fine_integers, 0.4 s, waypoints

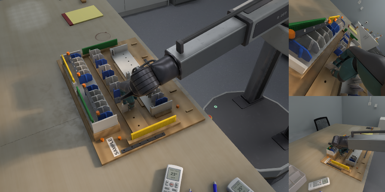R 772 -44 64, -1 0 -100, 1 -100 0, 11, tips 15 34 122, 23 60 122, 7 60 123, -9 31 78, -18 32 70. Base. Camera 1000 550 774, -31 -62 -73, -89 46 -1
77199,-4385,6430,-31383,-95,78,1082,1492,3437,12212,2342,6040,12246,660,5998,12267,-856,3137,7802,-1815,3180,6982,0,0,0

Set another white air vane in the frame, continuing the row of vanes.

77200,-4396,6451,-31382,-94,77,343,1500,3823,12228,2341,5872,12273,663,5658,12284,-860,3150,7730,-1765,3237,6949,-18,-10,3
